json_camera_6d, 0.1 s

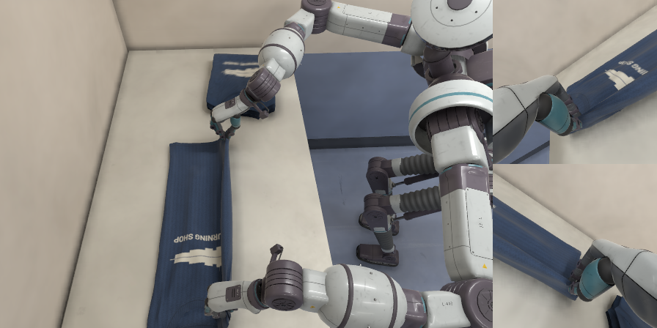R -81 -105 1307, -10 61 78, -99 -3 -11, 0, tips 20 44 153, 30 60 154, 7 61 154. L -56 374 945, -9 61 78, 99 2 10, 0, tips 21 -43 154, 29 -63 155, 6 -63 154. Base. Camera 1049, 0 -61 -79
{"right": {"position": [-0.081, -0.105, 1.307], "rotation": [0.041, 0.791, -0.610, -0.994, -0.031, -0.107], "gripper": 0.000, "thumb": [0.020, 0.044, 0.153], "index": [0.030, 0.060, 0.154], "middle": [0.007, 0.061, 0.154]}, "left": {"position": [-0.056, 0.374, 0.945], "rotation": [-0.042, -0.790, 0.612, 0.995, 0.023, 0.099], "gripper": 0.000, "thumb": [0.021, -0.043, 0.154], "index": [0.029, -0.063, 0.155], "middle": [0.006, -0.063, 0.154]}, "base": [0.000, 0.000, 0.000]}

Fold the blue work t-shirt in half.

{"right": {"position": [-0.067, -0.098, 1.318], "rotation": [0.041, 0.791, -0.610, -0.993, -0.036, -0.114], "gripper": 0.000, "thumb": [0.025, 0.076, 0.140], "index": [0.028, 0.040, 0.145], "middle": [0.007, 0.052, 0.148]}, "left": {"position": [-0.043, 0.381, 0.955], "rotation": [-0.042, -0.790, 0.611, 0.993, 0.034, 0.113], "gripper": 0.000, "thumb": [0.026, -0.080, 0.139], "index": [0.029, -0.040, 0.145], "middle": [0.007, -0.054, 0.149]}, "base": [0.000, 0.000, 0.000]}
